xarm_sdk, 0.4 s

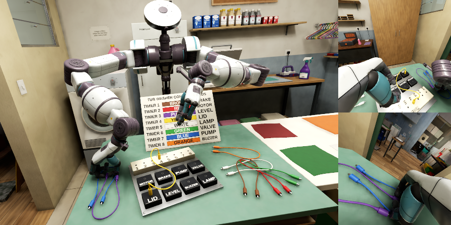R 743 -360 -1, -1 0 -100, -1 -100 0, 4, tips 24 41 133, 27 75 134, 9 54 89. L 711 -17 226, 1 -49 -87, -100 0 -1, 14, tips 22 -34 153, 23 -82 155, 9 -54 93. Base. Camera 1442 -127 536, -93 8 -35, 11 99 -7
right.set_servo_cartesian([743.1, -359.8, -1.5, -179.8, 0.4, -0.7])
right.set_gripper_position(25)
right.move_thumb(24.2, 41.0, 132.7)
right.move_index(26.7, 75.4, 134.4)
right.move_middle(8.8, 54.4, 88.7)
left.set_servo_cartesian([710.8, -16.9, 225.6, -179.3, -29.7, -90.4])
left.set_gripper_position(99)
left.move_thumb(21.8, -34.0, 153.2)
left.move_index(22.8, -82.2, 155.2)
left.move_middle(8.8, -54.4, 92.6)
base.move(0.0, 0.0, 0.0)

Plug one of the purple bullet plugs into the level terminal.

right.set_servo_cartesian([745.1, -359.9, -2.5, -179.8, 0.4, -0.7])
right.set_gripper_position(28)
right.move_thumb(24.3, 40.8, 132.0)
right.move_index(26.6, 76.3, 134.4)
right.move_middle(8.8, 54.5, 89.9)
left.set_servo_cartesian([711.1, -17.0, 225.5, -179.3, -29.7, -90.4])
left.set_gripper_position(101)
left.move_thumb(21.9, -34.3, 153.2)
left.move_index(22.7, -82.0, 155.2)
left.move_middle(8.0, -54.5, 92.6)
